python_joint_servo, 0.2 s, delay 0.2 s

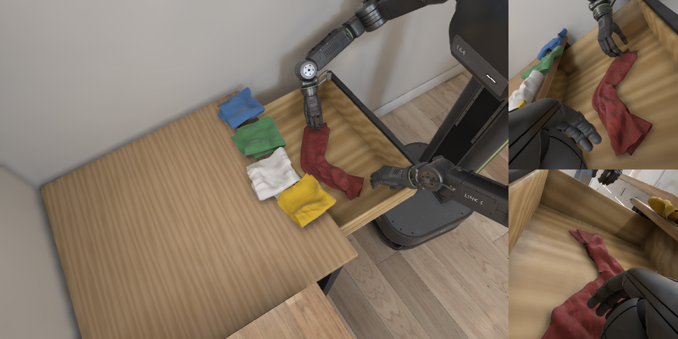R joints 15 45 -33 77 93 -64 -69, 421 -256 712, -17 14 -98, 36 93 7, 45, tips 12 10 105, 18 68 105, 3 68 105, -10 69 102, -24 70 92. L joints 73 55 -110 121 43 -33 30, 398 111 822, 0 0 -100, -54 84 0, 30, tips 12 -18 105, 18 -61 106, 3 -61 105, -11 -61 102, -23 -62 92. Torso joints 734. Base. Camera 873 429 1802, -11 -48 -87, -92 38 -9
right.servo_j([0.269, 0.779, -0.569, 1.344, 1.627, -1.116, -1.212])
right.gripper.move(0.045)
right.move_thumb(0.012, 0.010, 0.105)
right.move_index(0.018, 0.068, 0.105)
right.move_middle(0.003, 0.068, 0.105)
right.move_ring(-0.010, 0.069, 0.102)
right.move_little(-0.024, 0.070, 0.092)
left.servo_j([1.267, 0.959, -1.922, 2.116, 0.746, -0.570, 0.520])
left.gripper.move(0.030)
left.move_thumb(0.012, -0.018, 0.105)
left.move_index(0.018, -0.061, 0.106)
left.move_middle(0.003, -0.061, 0.105)
left.move_ring(-0.011, -0.061, 0.102)
left.move_little(-0.023, -0.062, 0.092)
torso.move(0.734)
base.move(0.000, 0.000, 0.000)

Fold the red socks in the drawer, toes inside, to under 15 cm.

right.servo_j([0.227, 0.741, -0.559, 1.297, 1.628, -1.053, -1.273])
right.move_middle(0.003, 0.069, 0.105)
right.move_little(-0.023, 0.071, 0.092)
left.move_thumb(0.013, -0.018, 0.104)
left.move_middle(0.004, -0.061, 0.105)
